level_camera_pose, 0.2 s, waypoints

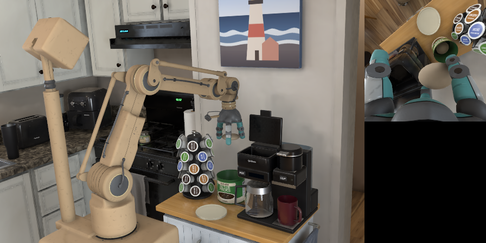R 173 505 1703, 0 100 1, 18 -1 98, 110, tips 0 -82 119, 48 28 127, -50 29 127. Camera 1737, -2 25 97, 100 6 0
R543626676500600501518499598110t500500500i500500500m500500500

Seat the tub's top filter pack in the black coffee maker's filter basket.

R543626662500600500519500598106t500501500i497499500m502499500
